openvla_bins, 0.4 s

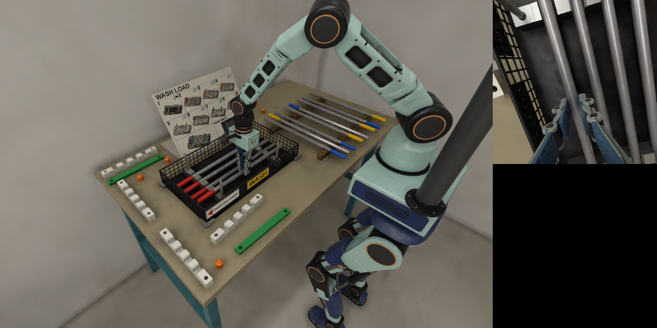R -8 17 1054, 1 76 65, -71 -46 54, 16. Base. Camera 752, -1 -76 -65

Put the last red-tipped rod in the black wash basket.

129 138 137 128 128 128 0 128 128 128
